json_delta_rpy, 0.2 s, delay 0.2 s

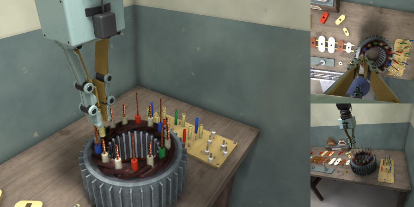R 840 42 263, -1 -1 -100, 0 -100 1, 11. Camera 467 335 565, 52 -67 -52, -79 -61 -1

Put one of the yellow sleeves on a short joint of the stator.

{}
